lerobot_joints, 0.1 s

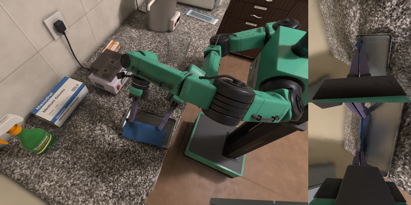R joints 69 -11 -83 86 47 -43 105, 394 356 927, 18 84 -51, 7 -53 -85, 2. L joints -52 143 38 71 -88 90 25, 511 375 930, 0 59 -81, 10 -80 -59, 2. Torso joints 652. Camera 323 575 1485, 22 -47 -86, -91 -42 0
{"right_j1.pos": 68.7, "right_j2.pos": -11.4, "right_j3.pos": -83.2, "right_j4.pos": 86.3, "right_j5.pos": 46.7, "right_j6.pos": -43.0, "right_j7.pos": 104.6, "right_grip.pos": 2, "left_j1.pos": -51.5, "left_j2.pos": 142.5, "left_j3.pos": 38.4, "left_j4.pos": 70.6, "left_j5.pos": -87.9, "left_j6.pos": 89.8, "left_j7.pos": 24.7, "left_grip.pos": 2, "t1.pos": 652.3}

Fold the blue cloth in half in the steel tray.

{"right_j1.pos": 70.8, "right_j2.pos": -10.1, "right_j3.pos": -83.5, "right_j4.pos": 87.6, "right_j5.pos": 50.6, "right_j6.pos": -46.8, "right_j7.pos": 102.5, "right_grip.pos": 0, "left_j1.pos": -53.5, "left_j2.pos": 143.7, "left_j3.pos": 39.8, "left_j4.pos": 70.5, "left_j5.pos": -87.2, "left_j6.pos": 89.4, "left_j7.pos": 26.7, "left_grip.pos": 0, "t1.pos": 652.8}
